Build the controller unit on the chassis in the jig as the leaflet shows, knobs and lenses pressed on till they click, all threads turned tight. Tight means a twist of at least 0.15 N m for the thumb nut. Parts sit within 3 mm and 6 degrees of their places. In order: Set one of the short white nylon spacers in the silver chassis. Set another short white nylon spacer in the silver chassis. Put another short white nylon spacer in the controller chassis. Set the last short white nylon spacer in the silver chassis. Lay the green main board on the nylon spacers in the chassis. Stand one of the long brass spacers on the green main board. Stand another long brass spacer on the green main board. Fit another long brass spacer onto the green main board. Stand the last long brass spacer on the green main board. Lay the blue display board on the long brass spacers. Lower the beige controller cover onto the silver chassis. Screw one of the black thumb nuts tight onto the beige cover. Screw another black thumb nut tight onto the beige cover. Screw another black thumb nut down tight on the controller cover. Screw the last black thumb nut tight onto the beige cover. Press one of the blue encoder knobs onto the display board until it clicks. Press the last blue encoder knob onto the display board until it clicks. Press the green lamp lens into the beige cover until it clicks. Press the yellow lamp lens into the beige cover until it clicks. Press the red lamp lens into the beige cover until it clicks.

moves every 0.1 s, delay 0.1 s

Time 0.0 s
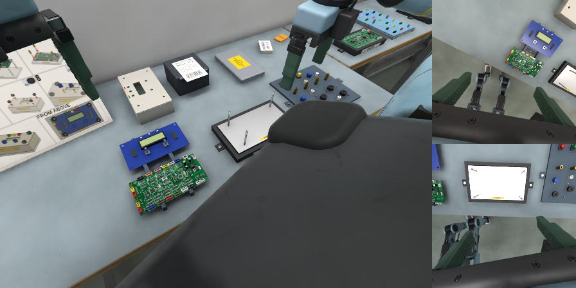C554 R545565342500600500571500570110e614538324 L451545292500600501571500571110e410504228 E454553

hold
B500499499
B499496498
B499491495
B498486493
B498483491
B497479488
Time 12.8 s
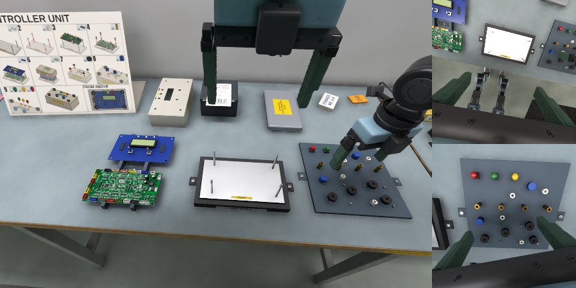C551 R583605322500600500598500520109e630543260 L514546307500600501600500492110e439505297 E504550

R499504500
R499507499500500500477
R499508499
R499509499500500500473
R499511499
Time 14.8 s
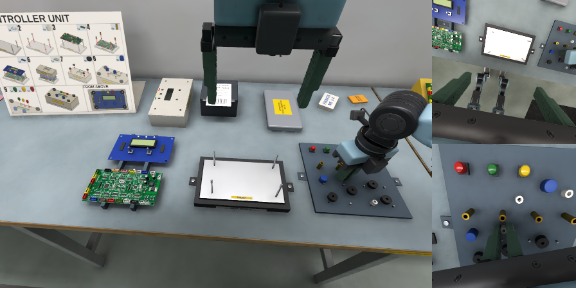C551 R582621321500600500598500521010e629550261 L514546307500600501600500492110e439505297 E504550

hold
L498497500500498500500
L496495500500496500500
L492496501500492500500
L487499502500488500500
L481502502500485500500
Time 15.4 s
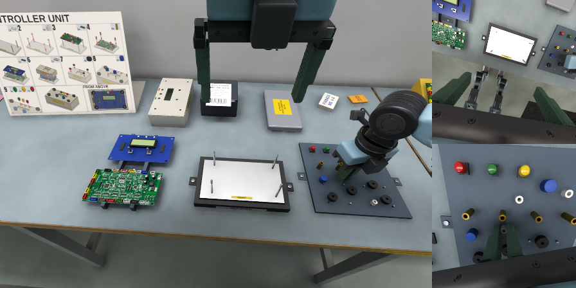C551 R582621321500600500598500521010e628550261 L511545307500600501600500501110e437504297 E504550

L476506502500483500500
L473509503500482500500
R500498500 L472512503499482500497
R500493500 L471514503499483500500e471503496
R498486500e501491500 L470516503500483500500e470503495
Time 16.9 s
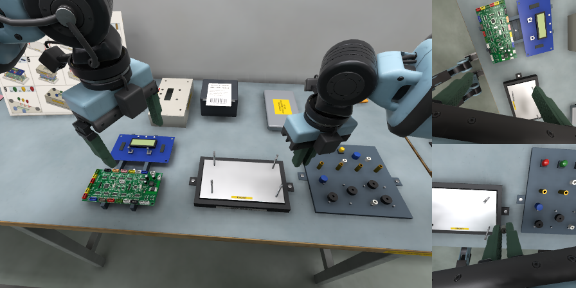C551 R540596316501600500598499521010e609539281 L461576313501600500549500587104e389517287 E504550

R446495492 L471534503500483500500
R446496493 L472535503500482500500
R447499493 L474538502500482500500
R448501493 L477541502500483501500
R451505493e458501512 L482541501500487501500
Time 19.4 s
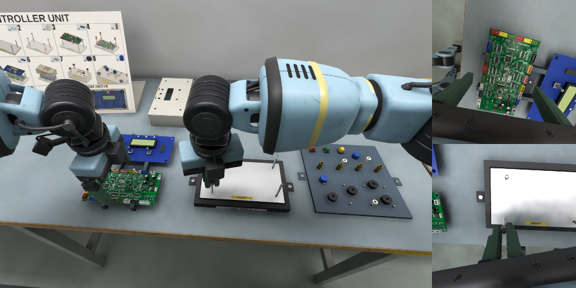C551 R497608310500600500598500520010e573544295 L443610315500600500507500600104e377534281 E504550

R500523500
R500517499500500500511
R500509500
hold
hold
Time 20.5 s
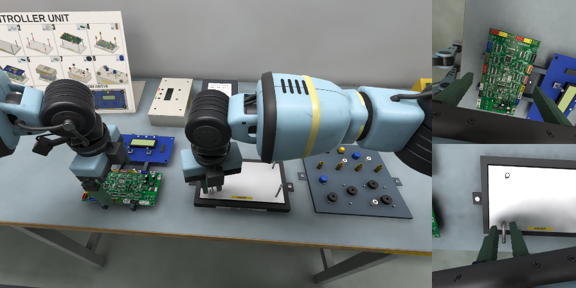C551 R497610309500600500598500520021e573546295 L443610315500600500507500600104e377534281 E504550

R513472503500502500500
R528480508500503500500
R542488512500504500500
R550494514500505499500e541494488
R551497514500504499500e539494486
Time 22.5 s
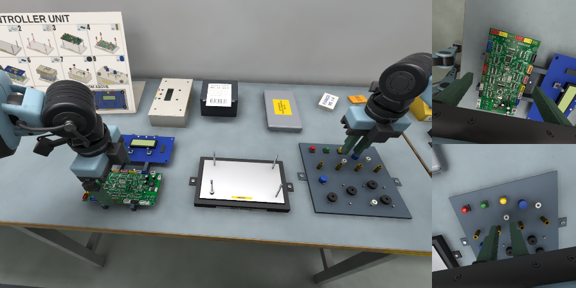C551 R587610334500600499600500493021e625546267 L443610315500600500507500600104e377534281 E504550

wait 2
R500500500
hold
R500502500
R499506500
R499511501
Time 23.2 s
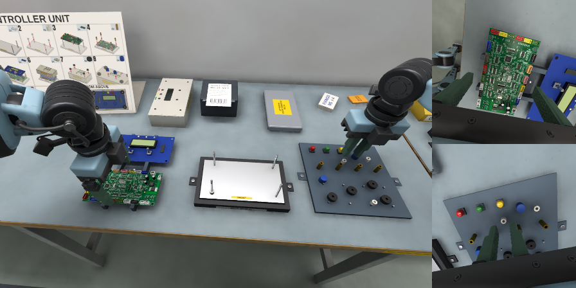C551 R588612334500600500600500493021e625547267 L443610315500600500507500600104e377534281 E504550

R500517501
R500518500
R500513500
R500508500
R500505500
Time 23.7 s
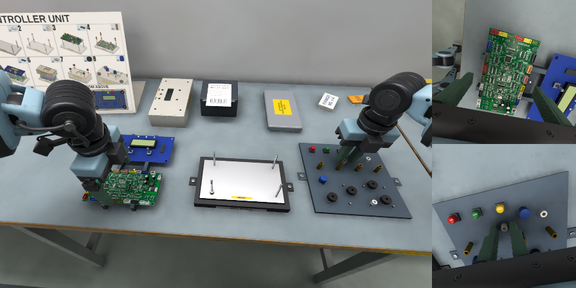C551 R588620334500600500600500493021e624550267 L443610315500600500507500600104e377534281 E504550

R500502500
hold
R500500500500501500479
hold
hold
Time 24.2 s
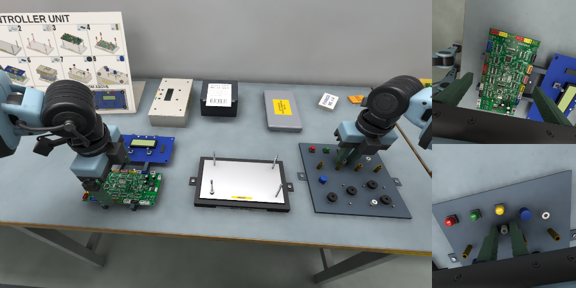C551 R588621334500600500600500492014e624551267 L443610315500600500507500600104e377534281 E504550

hold
R500499500
R500495500
R499488500e502491499
R493477499
R485469499
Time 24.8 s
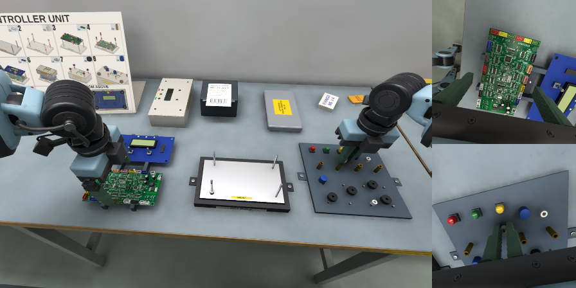C551 R588618334500600500600500492010e624549267 L443610315500600500507500600104e377534281 E504550

R472468499
R462472498
R455477498e483489517
R452482497e480491519
R451485497e477492519 Le499497501
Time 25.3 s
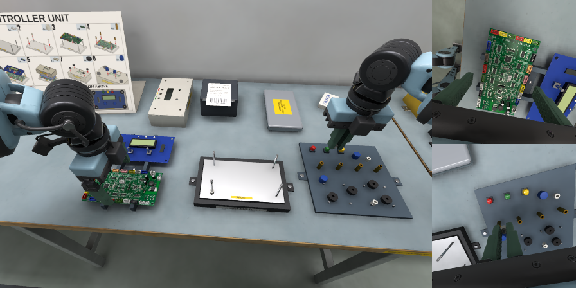C551 R571602333501600500600499492010e619542273 L443610315500600500507500600104e377534281 E504550

R452488497e476495519
R451489497e472494520
R450493497e469496520
R449492498e467495519
R450496497e467498517
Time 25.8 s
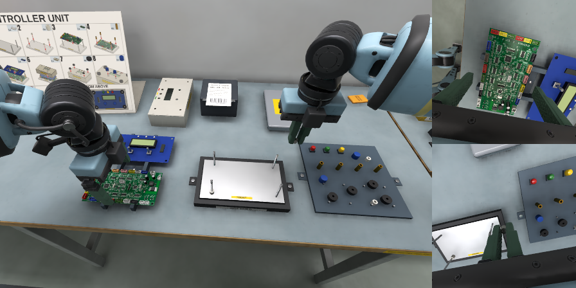C551 R544596332501600500600499492010e604539284 L443610315500600500507500600104e377534281 E504550

R451496498e464498516
R450498498e461499515
R449500497e460501513
R451503497e461502510
R455506498e461503508
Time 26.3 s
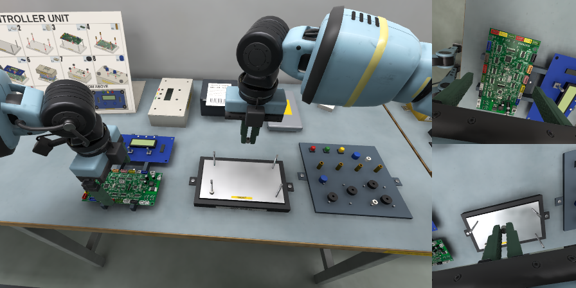C551 R516594330501600500600499492010e583538293 L443610315500600500507500600104e377534281 E504550

R462510498e467505505
R477511498
R490510499
R498506500
hold
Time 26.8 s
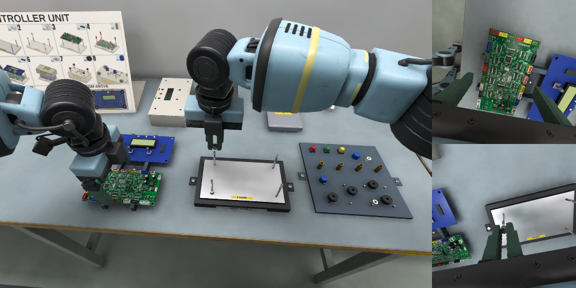C551 R499599329501600500600499492010e569541296 L443610315500600500507500600104e377534281 E504550

R500500500500499500500
hold
hold
R500503500
R500505500
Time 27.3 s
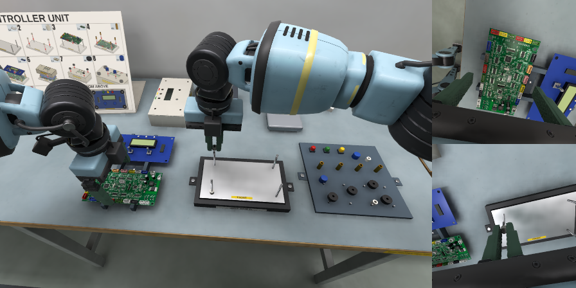C551 R499600330501600500600499493010e568541296 L443610315500600500507500600104e377534281 E504550

R500506500
R500506501
R500506501
R500506500
hold
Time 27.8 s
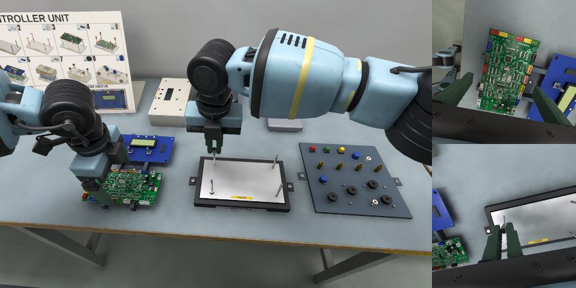C551 R499603330501600500600499493010e568543296 L443610315500600500507500600104e377534281 E504550

hold
hold
R500506500
R500514500
R500522500
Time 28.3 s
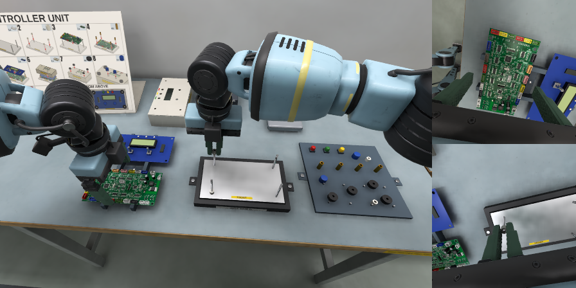C551 R499604330501600500600499493010e568544296 L443610315500600500507500600104e377534281 E504550

R500527500
R500523500
R500517500500500500511e497506500
R500508500
R500502500
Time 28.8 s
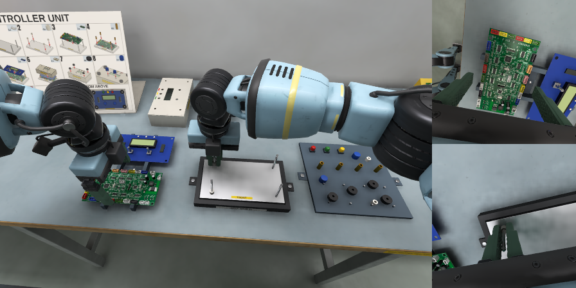C551 R499617330501600500600499493021e567550295 L443610315500600500507500600104e377534281 E504550

hold
R500499500
R500494500
R500486500
R500474500
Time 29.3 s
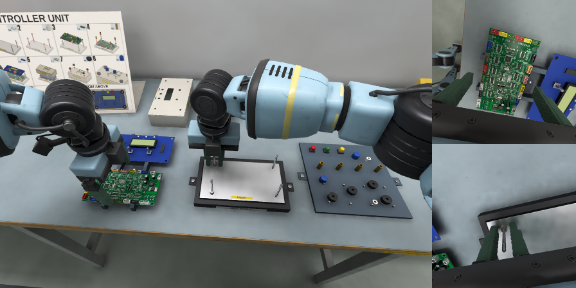C551 R499615330501600500600499493021e567550295 L443610315500600500507500600104e377534281 E504550

R501464500
R506466500500498500500
R514472501500495500500
R530480502500492500500e528487496
R544487503500489500500e539490493
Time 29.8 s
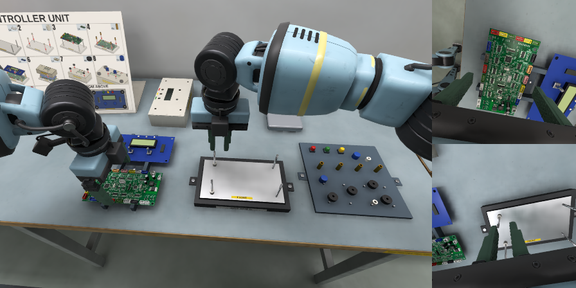C551 R504598330501600501600499498021e572542295 L443610315501600500507500600104e377534281 E504550

R551493503499489500500e543496490
R553495503499489500500e543497487
R552498503500489500500e541498485
R552501503500490500500e538499484
R553503503500490499500
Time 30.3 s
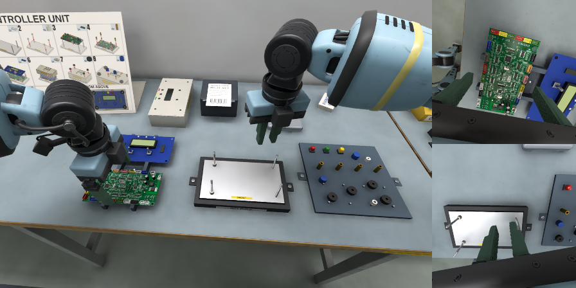C551 R532596332500600500598500519021e594539289 L443610315500600500507500600104e377534281 E504550

R554502503500490499500
R553503503500491500500
R552505503500491500500
R552507503500490500500e526502480
R553507504500490499500e525501478
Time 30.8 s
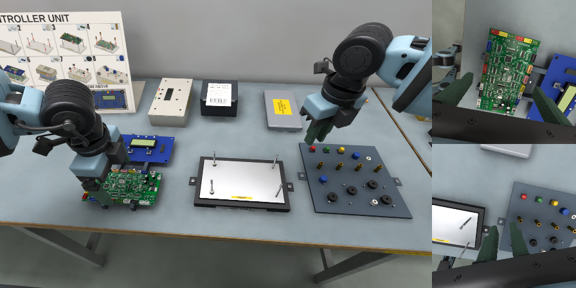C551 R564598333500600500592500539021e616541275 L443610315500600500507500600104e377534281 E504550

R552507504500490499500e521503480
R552509503500490500500e519504481
R552513503500490500500e517505482
R551514503500489499500e514505484
R546517503500489499500e510506488
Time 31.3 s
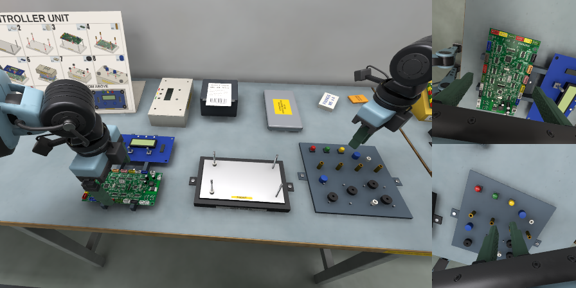C551 R590603335500600500584500554021e625542267 L443610315500600500507500600104e377534281 E504550

R538518502500490500500
R524516501500493500500
R512513500
R504507501
hold
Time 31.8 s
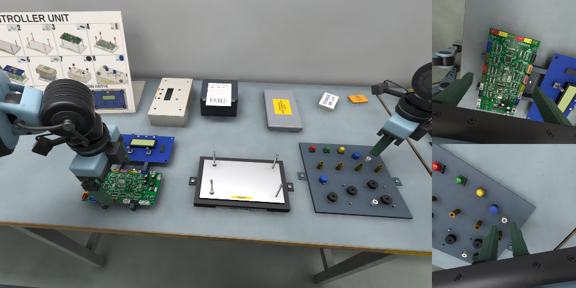C551 R605611335500600499576500565021e628546262 L443610315500600500507500600104e377534281 E504550

hold
R499500500
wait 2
R500504500500499500500
R500509500
R500514501
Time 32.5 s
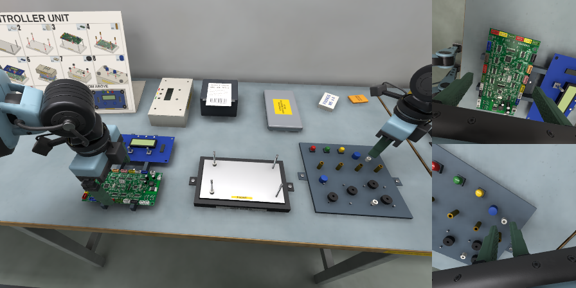C551 R605613335501600500576500565021e628546262 L443610315500600500507500600104e377534281 E504550

R500517501
R500516500
R500511500
R500506500
R500504500
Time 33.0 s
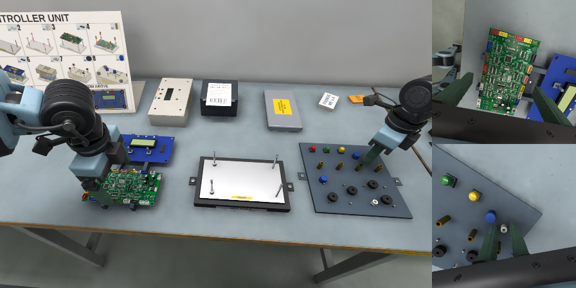C551 R605620336501600500576500565021e627550263 L443610315500600500507500600104e377534281 E504550

hold
hold
R500499500500500500479
hold
hold
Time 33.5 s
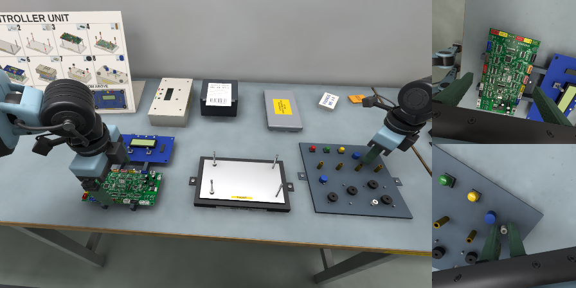C551 R605620336501600500576500565010e627550263 L443610315500600500507500600104e377534281 E504550

hold
R500499500
R500494500
R499487499
R493476499
R484468498e500485501
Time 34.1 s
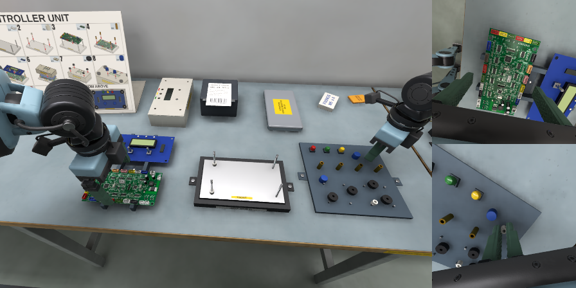C551 R604616335501600500576500565010e628549263 L443610315500600500507500600104e377534281 E504550

R472467496e498484503
R461471495e494487508
R455477494e491491511
R452481493e488492514
R451485493e487493514
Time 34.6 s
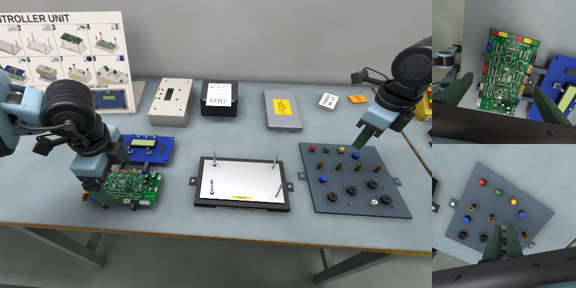C551 R585601333501600500576499565010e625542266 L443610315500600500507500600104e377534281 E504550

R450489493e483496518
R449491494e481497519
R449493493e478497520
R449495493e475495520
R450499493
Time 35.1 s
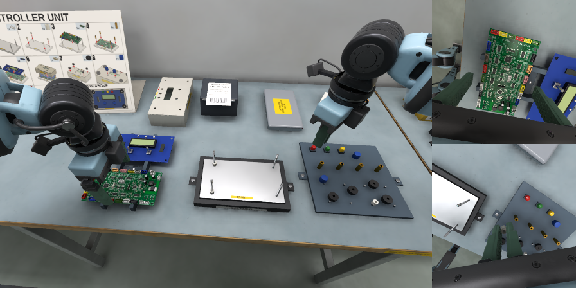C551 R557595329501600500576499565010e616539276 L443609315500600500507500600104e377534281 E504550

R454505493
R461508495
R475510497
R489511498
hold
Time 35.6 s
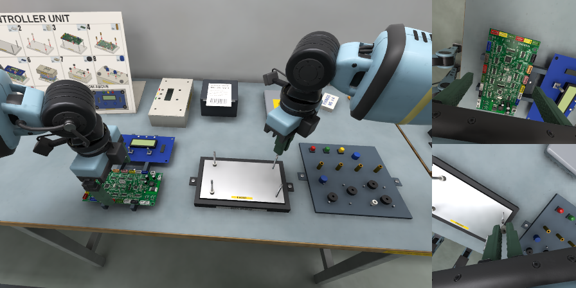C551 R537599327501600500576499565010e603541285 L443610315500600500507500600104e377534281 E504550

R500502500
hold
hold
R500503501
R500505502
R500506501
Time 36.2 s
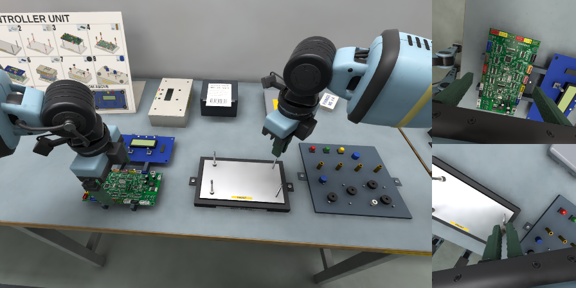C551 R537600327501600500576499565010e602542285 L443610315500600500507500600104e377534281 E504550

R500506500
R500506500
R500505500
hold
hold
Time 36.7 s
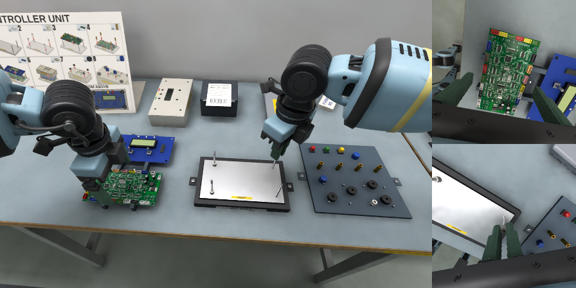C551 R537604327501600500576499565010e602544285 L443610315500600500507500600104e377534281 E504550

hold
R500506500
R500514500
R500522500e498508501
R501531500e498511501
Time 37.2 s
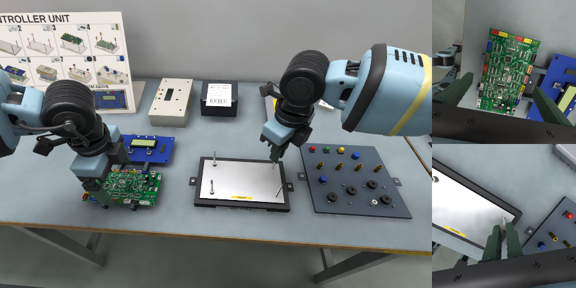C551 R537606327501600500576499565010e602545286 L443610315500600500507500600104e377534281 E504550

R501536500
R500520501500500500511
R500507500
hold
hold
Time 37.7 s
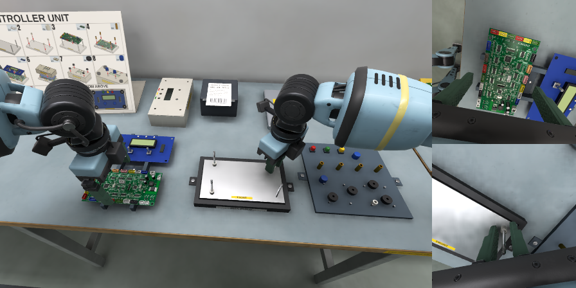C551 R537617327501600500576499565021e601549286 L443610315500600500507500600104e377534281 E504550

hold
R500494500
R500486499
R500475500
R500467500
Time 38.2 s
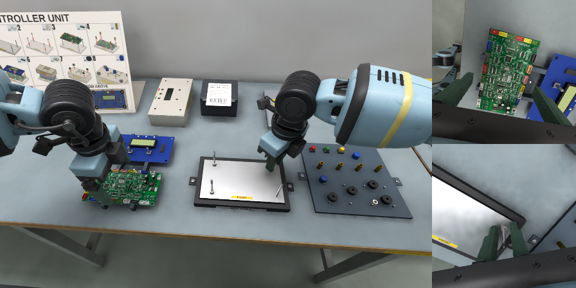C551 R537614327501600500576499565021e601548285 L443610315500600500507500600104e377534281 E504550

R501469499500498500500
R504476499500496500500
R509485497500491500500e507489496
R513491495500486500500
R517494493500484500500
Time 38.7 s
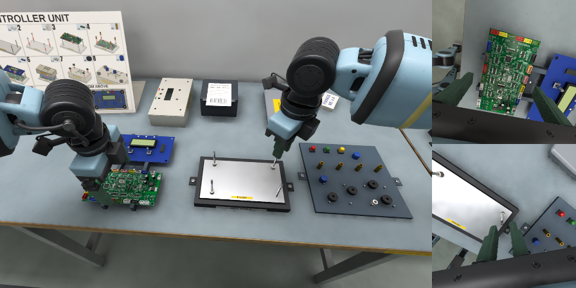C551 R539600326501600500571499571021e604541284 L443610315500600500507500600104e377534281 E504550

R521495491500483500500
R524497491500482500500
R525499490499482500500
R525500490499482500500
R526501490500482500500
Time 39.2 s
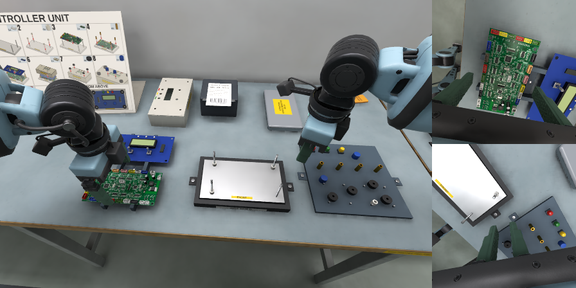C551 R552597321501600500541500591021e616540275 L443610315500600500507500600104e377534281 E504550

R527502489500482500500
R527503489500483499500e520498480
R527504489500483499500
R527504490500482500500
R527505490500482500500
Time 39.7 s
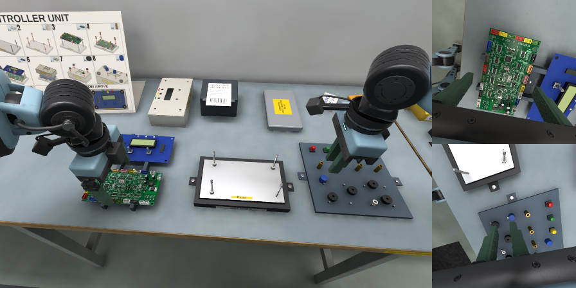C551 R565598315501600500511500599021e625540266 L443610315500600500507500600104e377534281 E504550

R527505489500482500500
R527506489500482500500
R526507490500482500500
R525509490499483499500
R524510490500483499500
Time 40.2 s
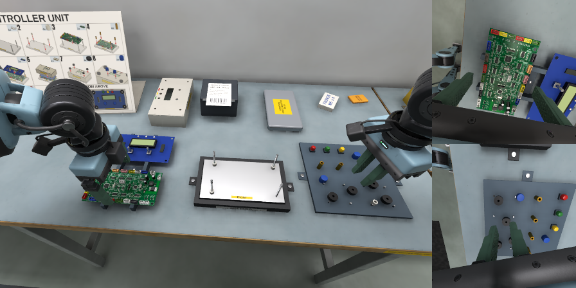C551 R580602309500600500476500597021e634543253 L443610315500600500507500600104e377534281 E504550

R522510491500482500500e510500480
R520511492500483500500
R516511494500486500500
R511511496500489500500
R506510498500493500500
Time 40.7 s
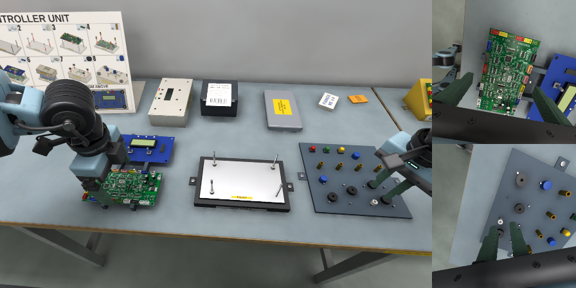C551 R592608305501600500447500585021e639544244 L443610315500600500507500600104e377534281 E504550

R504509499
R502505499
hold
hold
hold
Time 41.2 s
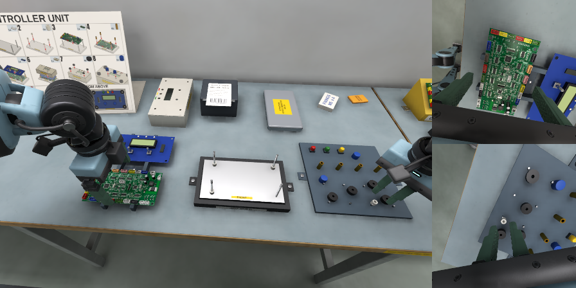C551 R594611304500600500442500581021e639545242 L443610315500600500507500600104e377534281 E504550

R500504500
R500509500
R501515500
R501518500
R500516500
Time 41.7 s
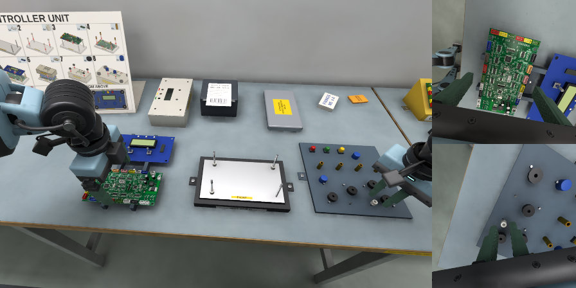C551 R594616304500600500442500581021e639546242 L443610315500600500507500600104e377534281 E504550

R500511500
R500507500500500499500
R500504500
hold
hold
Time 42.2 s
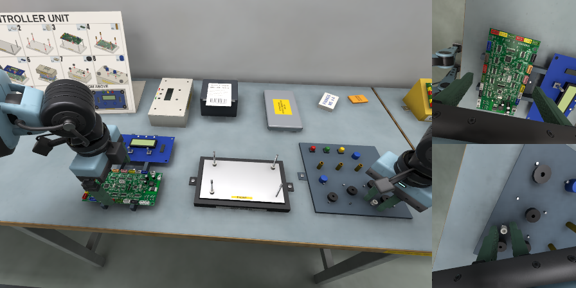C551 R594621304501600500442501581021e639548243 L443610315500600500507500600104e377534281 E504550

R500500500500500500479
hold
hold
hold
R500499501
R500493501
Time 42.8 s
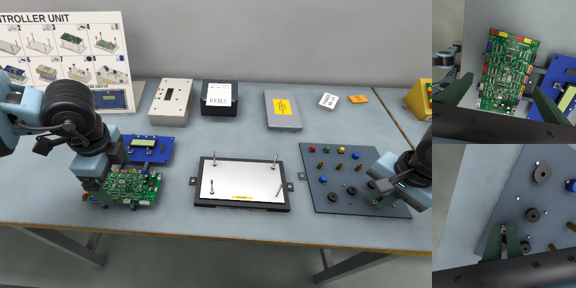C551 R594621304501600500442501581010e639548243 L443610315500600500507500600104e377534281 E504550

R499486500
R492475500
R484466500e497488508
R471465501e493486517
R460470502
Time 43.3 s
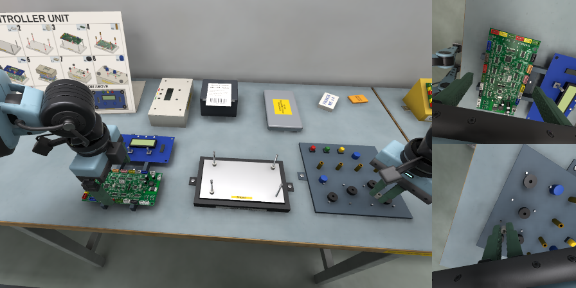C551 R590610304501600500442500581010e638545244 L443610315500600500507500600104e377534281 E504550

R454476502
R452482502499499501500
R449485503
R448489503e473492536
R448493502e468491536
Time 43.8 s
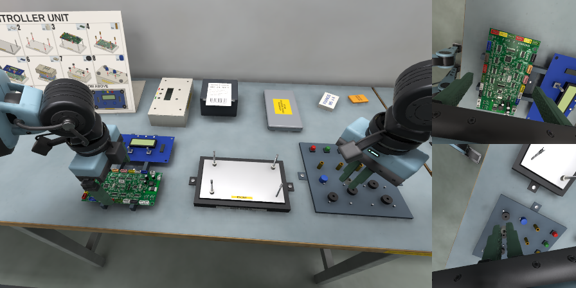C551 R565597305501600500441501581010e629540261 L443610315500600500507500600104e377534281 E504550

R448496502
R451501502
R459506502
R474509501
R488511501
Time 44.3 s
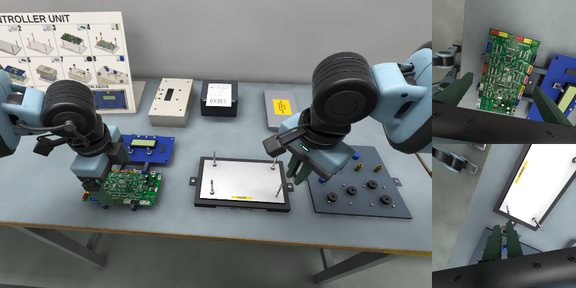C551 R537597307501600500441501581010e609540281 L443610315500600500507500600104e377534281 E504550

R497507500
hold
hold
hold
R501503501
R501505501
